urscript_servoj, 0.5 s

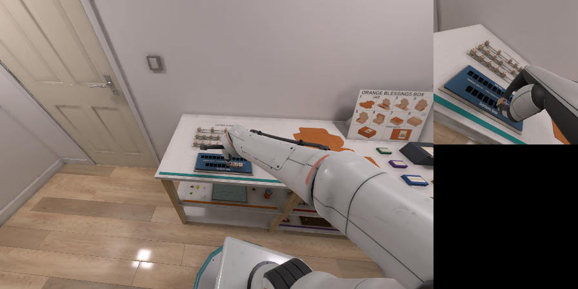R joints -35 -11 130 -41 34 40, 478 245 79, 2 -1 -100, 98 18 1, 5, tips 22 48 176, 22 85 178, 9 64 89, -14 61 80, -31 60 72. Torso joints 363. Base. Camera 19 179 633, 69 19 -70, 27 -96 0
servoj([-0.6118, -0.1833, 2.2736, -0.7204, 0.5888, 0.7036])
rq_move(245)
set_thumb([0.022, 0.048, 0.176])
set_index([0.022, 0.085, 0.178])
set_middle([0.009, 0.064, 0.089])
set_ring([-0.014, 0.061, 0.080])
set_little([-0.031, 0.060, 0.072])
set_torso([0.363])
set_base([0.000, 0.000, 0.0000])

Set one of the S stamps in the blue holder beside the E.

servoj([-0.6191, -0.1602, 2.3197, -0.8162, 0.5207, 0.8537])
rq_move(255)
set_thumb([0.022, 0.058, 0.173])
set_index([0.024, 0.075, 0.175])
set_ring([-0.014, 0.062, 0.079])
set_little([-0.031, 0.060, 0.073])
